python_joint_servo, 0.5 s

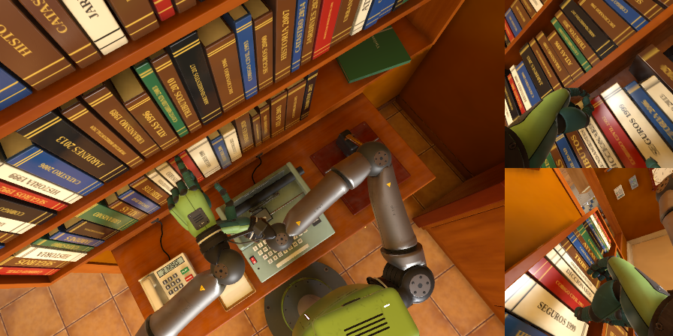R joints 112 18 -90 117 5 -61 -3, 525 117 1399, 95 1 33, 1 100 -6, 70, tips 15 4 124, 21 89 125, 4 89 125, -12 90 122, -27 92 108. L joints 118 42 -70 115 36 -82 68, 553 130 1498, 85 -2 -53, -53 1 -85, 0, tips 33 -78 95, 29 -109 121, 5 -40 64, -10 -38 59, -22 -37 55. Camera 264 84 2252, 28 -13 -95, -56 -83 -6
right.servo_j([1.957, 0.322, -1.571, 2.047, 0.088, -1.073, -0.054])
right.gripper.move(0.070)
right.move_thumb(0.015, 0.004, 0.124)
right.move_index(0.021, 0.089, 0.125)
right.move_middle(0.004, 0.089, 0.125)
right.move_ring(-0.012, 0.090, 0.122)
right.move_little(-0.027, 0.092, 0.108)
left.servo_j([2.051, 0.736, -1.226, 2.007, 0.621, -1.428, 1.179])
left.gripper.move(0.000)
left.move_thumb(0.033, -0.078, 0.095)
left.move_index(0.029, -0.109, 0.121)
left.move_middle(0.005, -0.040, 0.064)
left.move_ring(-0.010, -0.038, 0.059)
left.move_little(-0.022, -0.037, 0.055)

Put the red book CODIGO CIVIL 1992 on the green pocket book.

right.servo_j([1.970, 0.322, -1.578, 2.052, 0.094, -1.077, -0.044])
right.move_middle(0.004, 0.090, 0.125)
left.servo_j([1.993, 0.733, -1.269, 1.969, 0.545, -1.355, 1.202])
left.move_thumb(0.033, -0.078, 0.094)
left.move_ring(-0.009, -0.038, 0.058)
left.move_little(-0.021, -0.037, 0.055)
